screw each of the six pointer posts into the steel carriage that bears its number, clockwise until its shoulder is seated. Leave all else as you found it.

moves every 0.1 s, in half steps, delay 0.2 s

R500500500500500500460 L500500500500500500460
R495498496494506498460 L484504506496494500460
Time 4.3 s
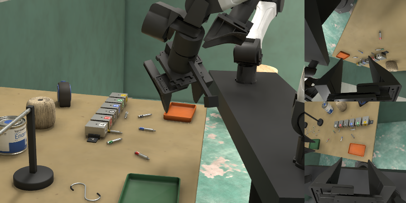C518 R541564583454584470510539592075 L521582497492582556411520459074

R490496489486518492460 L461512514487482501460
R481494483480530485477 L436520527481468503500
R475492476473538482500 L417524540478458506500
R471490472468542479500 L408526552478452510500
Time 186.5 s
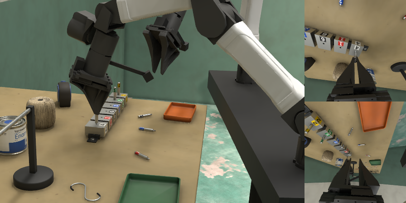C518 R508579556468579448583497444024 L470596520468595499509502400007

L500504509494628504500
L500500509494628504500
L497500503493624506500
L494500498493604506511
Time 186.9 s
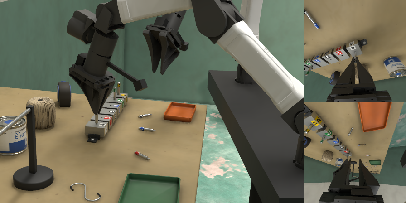C518 R508579556468579448583497444024 L470596520477595521426497433006

L492504492494528504500
L491506490497446503500
L494508493503394499500
L500504496506378496500
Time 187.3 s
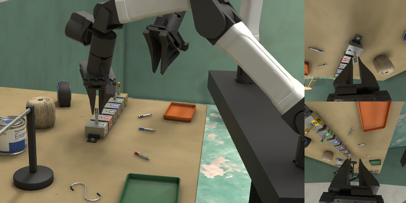C518 R508579556468579448583497444024 L469597520480595525413495451018

L502492505507376499500
L504488511509376500500
L503486512511378500500
L499486508508400501482
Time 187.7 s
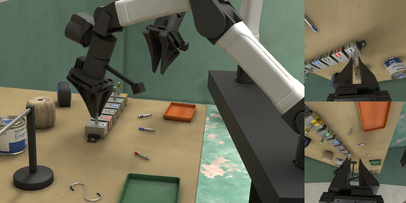C518 R508579556468579448583497444024 L470598519471595509468499405017

L497494507504476502500
L499506506497558503500
L498510510494608504500
L498510510494622504500
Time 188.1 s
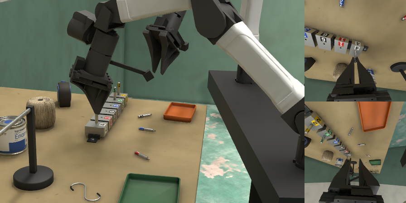C518 R508579556468579448583497444024 L470596520469595502500502400007

L498508510494626504500
L498504510494626504500
L496504505494622504500
L494504499494602504511
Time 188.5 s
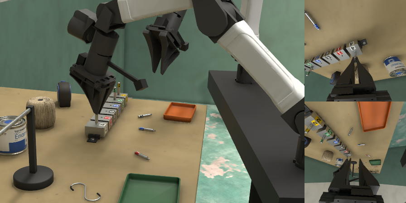C518 R508579556468579448583497444024 L470596520475595518433497426007

L493506495496528505500
L494510493499446502500
L498510495505394498500
L498500499510378498500
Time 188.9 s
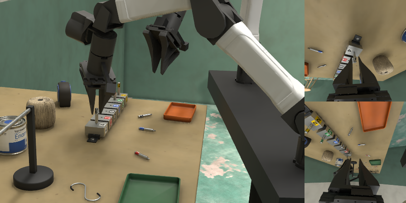C518 R508579556468579448583497444024 L469597519482595525409494459018

L501490507512376498500
L505482513511378500500
L503480508509380500500
L499480506508398501482
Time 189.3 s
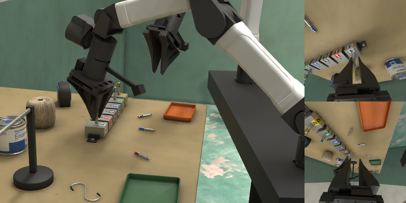C518 R508579556468579448583497444024 L470599519471595510468500405018

L494488508505476504500
L499504508498558504500
L501506507492608503500
L502496505491624505500
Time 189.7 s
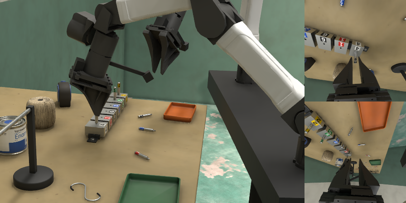C518 R508579556468579448583497444024 L470597520469595501510504401018

L500486509493630506500
L499482508493628506500
L497482503495622507500
L496480498495602507511
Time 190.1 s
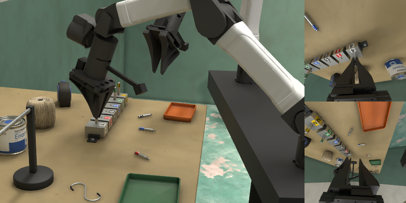C518 R508579556468579448583497444024 L470599520476595518433497426007

L495484496495526507500
L493490495501444503500
L495498496504392500500
L500494500507378499500
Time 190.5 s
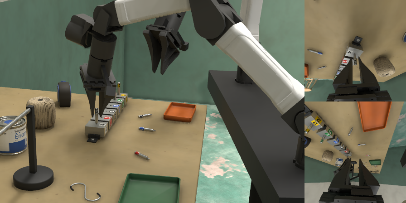C518 R508579556468579448583497444024 L469598519483595525409494459018

L502486505509376500500
L504482511511378500500
L502482510511382500500
L499480508510390502500
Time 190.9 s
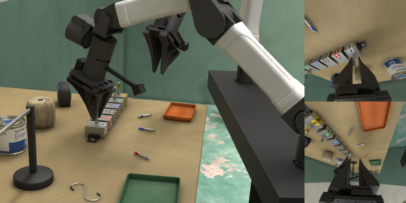C518 R508579556468579448583497444024 L470599519471595509468499405018

L493484506507428503500
hold
L502502501500494500500
hold
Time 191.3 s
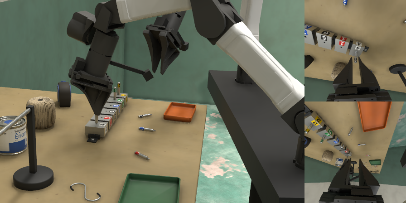C518 R508579556468579448583497444024 L470596520469595496529506404018

hold
L500510496496542500482
L497512492493588501500
L497508497490616502500
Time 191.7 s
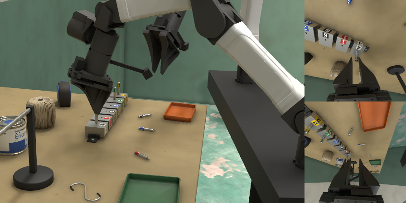C518 R508579556468579448583497444024 L469596520469595498521505402016

L496504500492624503500
L496500500494624504500
L497496501493626506500
L497494501493622506500
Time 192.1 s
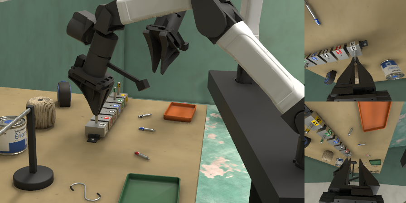C518 R508579556468579448583497444024 L469597520475595519434498425007

L496496498491604507511
L495498496493530506500
L491502490497444503500
L495504496505394498500
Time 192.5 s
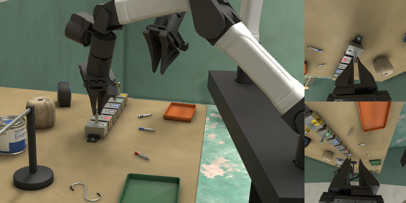C518 R508579556468579448583497444024 L469597520484595526406494465018

L499498497508378497500
L500490500509376500500
L497484497509374500500
L498484499509378500500
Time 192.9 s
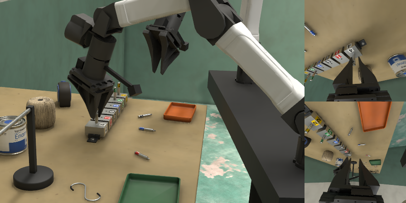C518 R508579556468579448583497444024 L469598519472595512458499409018

L498484504508396501482
L495496502504474502500
L498508504497558501500
L501510503492606503500
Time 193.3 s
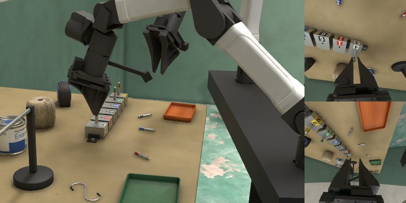C518 R508579556468579448583497444024 L469596519469595499517504402007

L500510500491620505500
L500506500491626505500
L501502498489624504500
L503502499489622504500
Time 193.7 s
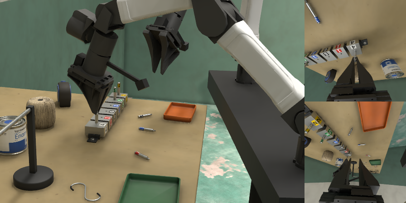C518 R508579556468579448583497444024 L469596520472594518442498418006

L500502496489604504511
L497504492492528503500
L494508484496444500500
L498508490502394496500
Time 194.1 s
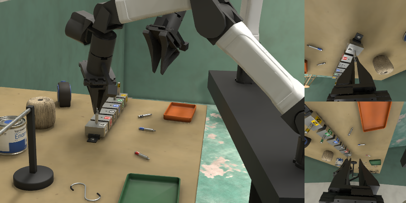C518 R508579556468579448583497444024 L469596520484595528407494465017

L502502494506378496500
L500492496507374499500
L501488498509374500500
L499484497509376500500
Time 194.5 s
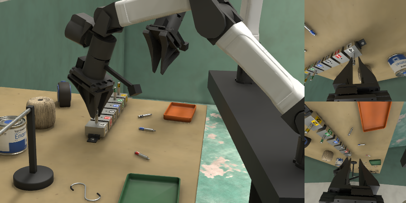C518 R508579556468579448583497444024 L469599519471595509469500405017

L496482500508398501482
L492490503503474503500
L498504506498556504500
L498508504492608503500
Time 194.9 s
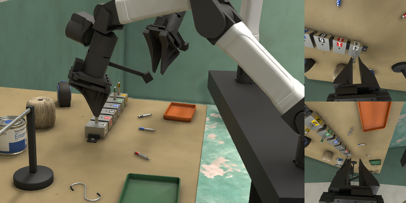C518 R508579556468579448583497444024 L469597519469595500511504401017

L501502503489624504500
L497490503491628507500
L498488499491626507500
L498486499491620507500
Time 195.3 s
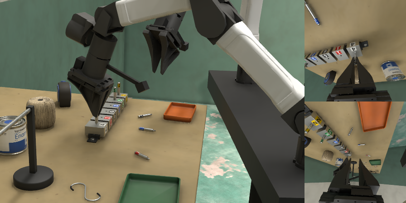C518 R508579556468579448583497444024 L469598520475595519433498426007

L497486497491602507511
L495490491493528506500
L493494491497446503500
L494496493503394499500
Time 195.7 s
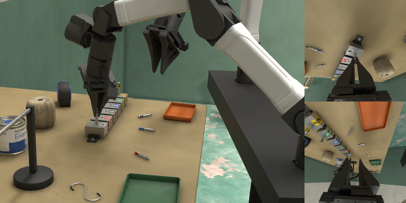C518 R508579556468579448583497444024 L469598520485595527407495465018

L497494497507378499500
L500490500509374500500
L500486500509376500500
L499484497509380500500
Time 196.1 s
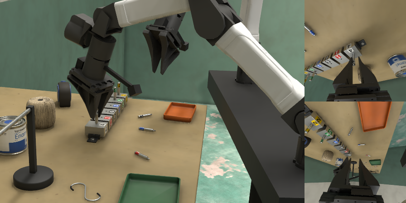C518 R508579556468579448583497444024 L469599519472595512459499409018

L497482501508396501482
L496490505503474503500
L497500497496556505500
L497502501494606504500
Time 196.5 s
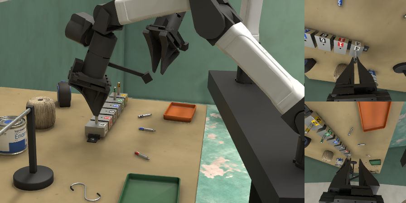C518 R508579556468579448583497444024 L469597519469595499510503401007

L497502501492622503500
L497498501492624503500
L497496501492624503500
L497494501491620505500
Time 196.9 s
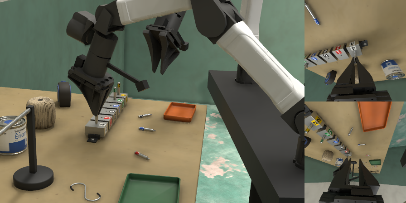C518 R508579556468579448583497444024 L469597520473595517442498419007

L496494498492602508511
L495498491493528506500
L492500488497446503500
L493502486498394499500
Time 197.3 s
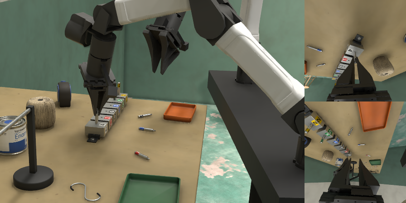C518 R508579556468579448583497444024 L470597521485595528407496464007

L496502489501378498500
L497496492505372498500
L499490497507374499500
L502488501509380500500
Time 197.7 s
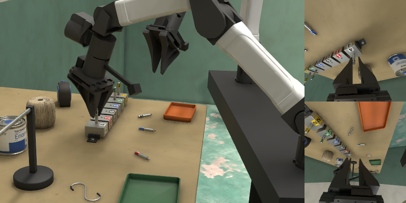C518 R508579556468579448583497444024 L469598519471595512459499409018

L498488499508390501500
L498492499504428502500
L496494500
L497500501500494500500
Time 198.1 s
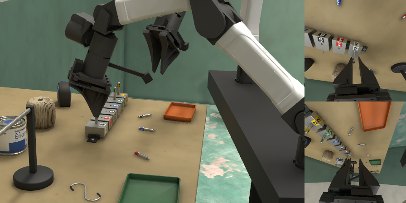C518 R508579556468579448583497444024 L469596519470595495528504404018

hold
hold
L508512512496546498482
L511516520494594499500
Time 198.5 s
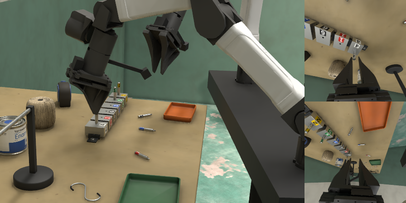C518 R508579556468579448583497444024 L469595519469595495531505405018

L509518508491620500500
L504518500491622500500
L504514500489626500500
L506510501488626502500
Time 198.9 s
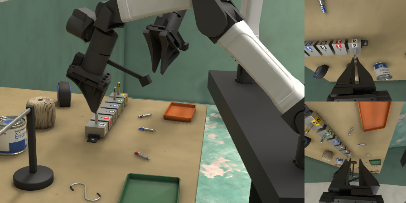C518 R508579556468579448583497444024 L468595520470594515452499412007

L505508498488624502500
L503510493488602503511
L501512492491528500500
L497516486494444498500
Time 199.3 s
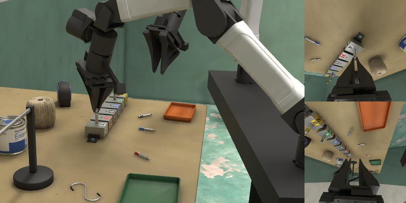C518 R508579556468579448583497444024 L469596521484595528406493468017

L502518494502394494500
L507518503507380494500
L511508505509376495500
L507494505510376498500
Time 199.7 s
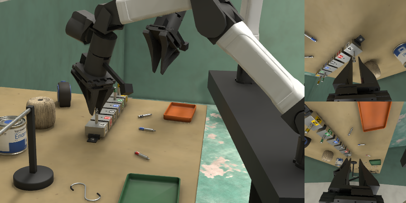C518 R508579556468579448583497444024 L470598520472595515447498415018

L503490503510378498500
L502490501509396500482
L498494506504472502500
L498504510499558502500
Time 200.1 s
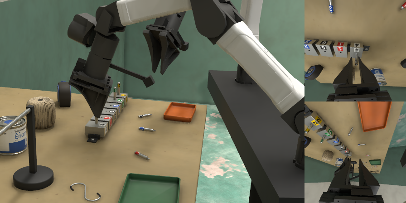C518 R508579556468579448583497444024 L471598520469595497518503402007

L491504505497606503500
L488502502497618503500
L489498504496624505500
L491494505495626507500
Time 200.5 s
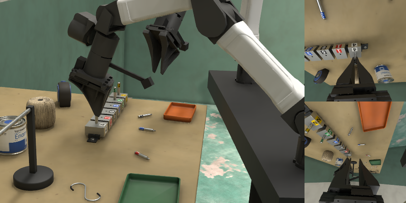C518 R508579556468579448583497444024 L470598519472595511461499408007

L491494505494622508500
L489492504494602508511
L491496500497528507500
L492500499500446504500
